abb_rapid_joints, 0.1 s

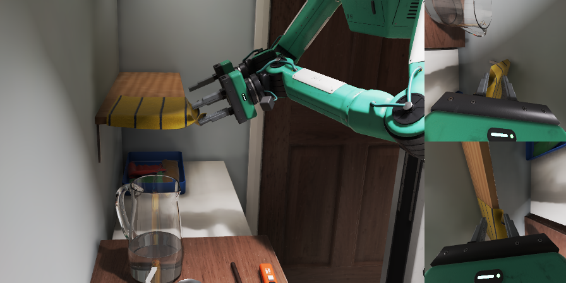R joints 25 28 -68 115 -30 -77 -15, 549 -74 359, 91 -1 -41, -41 0 -91, 39. L joints 22 35 -63 118 -28 -71 -15, 555 128 362, 92 0 -40, 40 0 92, 29. Torso joints 937. Base. Camera 640 1175 618, -10 -95 -30, -99 10 2
T_ROB_R: MoveAbsJ [25.0,27.7,-68.1,115.4,-29.6,-77.1,-14.9], vmax, fine, tool0;
T_ROB_R: g_MoveTo 38.8;
T_ROB_L: MoveAbsJ [22.3,34.9,-63.4,118.3,-27.7,-71.4,-14.5], vmax, fine, tool0;
T_ROB_L: g_MoveTo 29.1;
Set_torso [937.4];
Set_base [0.0,0.0,0.0];

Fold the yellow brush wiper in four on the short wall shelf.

T_ROB_R: MoveAbsJ [25.1,27.7,-68.1,115.4,-29.6,-77.1,-15.0], vmax, fine, tool0;
T_ROB_R: g_MoveTo 34.8;
T_ROB_L: MoveAbsJ [22.4,34.9,-63.3,118.3,-27.5,-71.4,-14.6], vmax, fine, tool0;
T_ROB_L: g_MoveTo 26.1;
Set_base [0.0,-0.1,0.0];
